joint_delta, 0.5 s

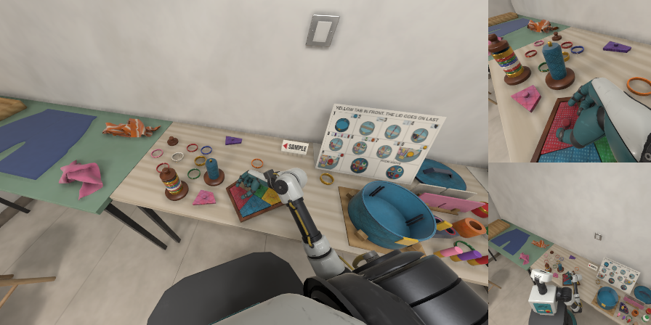R joints -2 16 123 51 -72 24, 420 -130 47, -8 70 -71, 100 9 -2, 28, tips 15 17 125, 14 78 126, 7 43 74, -10 40 66, -21 39 59. Torso joints 324. Base. Head -18 47. Camera 91 -28 621, 62 -21 -76, -31 -95 1

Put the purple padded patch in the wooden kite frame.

R555507434487612623501t500499500i500499500m500500500r500500500l500500500 B500500500 E500500
